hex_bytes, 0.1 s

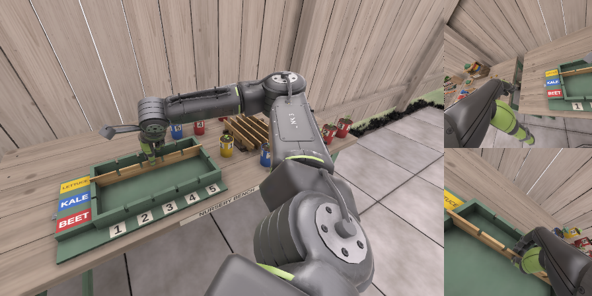R -221 415 468, -1 100 -7, -50 6 87, 1, tips 16 39 124, 22 55 124, 5 55 124, -10 40 66, -22 39 60. L -331 164 147, 0 100 0, 86 0 -52, 96, tips 15 12 123, 21 -106 124, 4 -106 125, -13 -107 122, -28 -104 102. Base. Head -59 38. Camera 1288, 0 61 79, 100 0 0

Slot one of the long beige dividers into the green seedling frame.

7FF805819800800800FFF800800800800800800800800800800800800800800800800800800800800800000800800800800800800800800800800800800800800800800800800800800
